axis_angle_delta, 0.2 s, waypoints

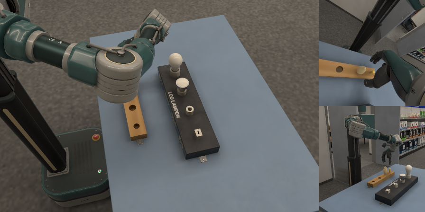R 378 -67 150, 0 1 -100, -94 35 0, 64, tips 15 7 124, 24 86 125, 6 86 125, -10 40 66, -21 39 59. Base. Camera 347 -770 874, 12 58 -81, 97 -23 -2

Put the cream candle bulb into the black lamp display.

position: -1.4 -0.1 -0.9; rotation: -0.05 -0.01 1.00 10.1; gripper: 6.3; thumb: 0.0 0.0 0.0; index: 0.0 0.0 0.0; middle: 0.0 0.0 0.0; ring: 0.0 0.0 0.0; little: 0.0 0.0 0.0
base: 0.0 0.0 0.0
